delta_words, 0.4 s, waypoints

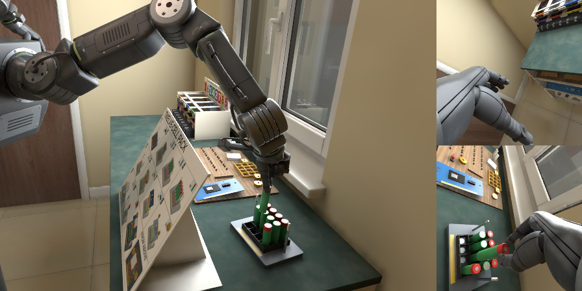R 133 332 593, 15 99 -4, 32 -1 95, 6, tips 13 25 104, 13 51 106, 6 37 56, -8 35 49, -18 34 45. L -675 152 1160, 0 100 0, -28 0 -96, 81, tips 13 10 103, 18 -89 104, 3 -90 105, -11 -90 102, -24 -88 86. Base. Camera 500, 2 38 93, 100 -6 0

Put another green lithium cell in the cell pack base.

R down 32 near 1 tipaway 3 cw 1 tipright 3 close 6t501506499i501493498m500500500r500500500l500500501 L right 0 tipaway 0 B500500500
